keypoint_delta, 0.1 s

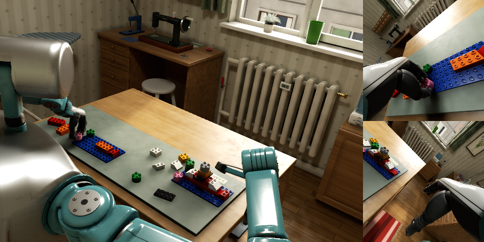R 249 588 676, 0 100 0, 61 0 79, 96, tips 15 -12 123, 21 106 124, 4 106 125. L -330 696 1142, 1 100 0, -28 0 -96, 25, tips 15 -27 124, 22 -67 126, 4 -68 125. Camera 750, 4 47 88, 100 -9 0

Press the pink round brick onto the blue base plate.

L501506500502500514494500485t501486496i499510497m500504498
